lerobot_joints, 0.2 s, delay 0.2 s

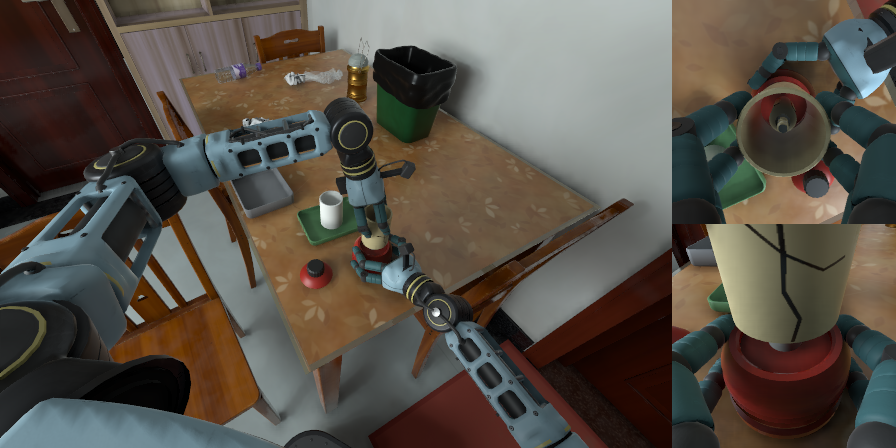R joints 27 11 -56 79 -112 13 -131, 527 139 35, 50 83 -24, 85 -52 0, 67, tips 19 -40 131, 19 43 131, -19 51 131, -19 -49 131. L joints 75 45 -73 96 85 -80 72, 525 139 138, 12 -27 -95, -92 -39 0, 44, tips 19 30 131, 19 -30 131, -19 -30 131, -19 29 131. Torso joints 640. Base. Head 26 48. Camera 124 35 578, 60 29 -74, 44 -90 0
{"right_j1.pos": 27.3, "right_j2.pos": 11.4, "right_j3.pos": -56.5, "right_j4.pos": 79.0, "right_j5.pos": -111.5, "right_j6.pos": 13.4, "right_j7.pos": -131.1, "right_grip.pos": 60, "right_thumb_x.pos": 19.5, "right_thumb_y.pos": -39.7, "right_thumb_z.pos": 130.8, "right_index_x.pos": 18.6, "right_index_y.pos": 43.5, "right_index_z.pos": 131.5, "right_middle_x.pos": -18.6, "right_middle_y.pos": 51.1, "right_middle_z.pos": 131.1, "right_ring_x.pos": -18.6, "right_ring_y.pos": -48.9, "right_ring_z.pos": 131.4, "left_j1.pos": 74.6, "left_j2.pos": 44.8, "left_j3.pos": -73.4, "left_j4.pos": 96.3, "left_j5.pos": 84.8, "left_j6.pos": -80.0, "left_j7.pos": 72.1, "left_grip.pos": 39, "left_thumb_x.pos": 19.0, "left_thumb_y.pos": 29.6, "left_thumb_z.pos": 130.8, "left_index_x.pos": 18.6, "left_index_y.pos": -30.2, "left_index_z.pos": 130.9, "left_middle_x.pos": -18.6, "left_middle_y.pos": -29.9, "left_middle_z.pos": 131.1, "left_ring_x.pos": -18.6, "left_ring_y.pos": 29.1, "left_ring_z.pos": 130.8, "t1.pos": 639.9, "forward.pos": 0.0, "left.pos": 0.0, "turn_left.pos": 0.0, "pan.pos": 26.0, "tilt.pos": 48.0}

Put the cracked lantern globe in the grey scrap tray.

{"right_j1.pos": 27.3, "right_j2.pos": 11.4, "right_j3.pos": -56.7, "right_j4.pos": 78.8, "right_j5.pos": -111.6, "right_j6.pos": 13.3, "right_j7.pos": -131.3, "right_grip.pos": 47, "right_thumb_x.pos": 16.9, "right_thumb_y.pos": -10.6, "right_thumb_z.pos": 124.8, "right_index_x.pos": 25.6, "right_index_y.pos": -4.5, "right_index_z.pos": 116.5, "right_middle_x.pos": -6.6, "right_middle_y.pos": -3.9, "right_middle_z.pos": 117.1, "right_ring_x.pos": -6.6, "right_ring_y.pos": 6.1, "right_ring_z.pos": 115.4, "left_j1.pos": 83.3, "left_j2.pos": 44.8, "left_j3.pos": -67.9, "left_j4.pos": 93.7, "left_j5.pos": 90.5, "left_j6.pos": -91.9, "left_j7.pos": 77.5, "left_grip.pos": 26, "left_thumb_x.pos": 18.8, "left_thumb_y.pos": 21.3, "left_thumb_z.pos": 129.6, "left_index_x.pos": 18.6, "left_index_y.pos": -16.5, "left_index_z.pos": 127.9, "left_middle_x.pos": -18.6, "left_middle_y.pos": -16.2, "left_middle_z.pos": 128.1, "left_ring_x.pos": -18.6, "left_ring_y.pos": 17.0, "left_ring_z.pos": 128.2, "t1.pos": 639.5, "forward.pos": 0.0, "left.pos": -0.1, "turn_left.pos": 0.0, "pan.pos": 25.9, "tilt.pos": 48.0}
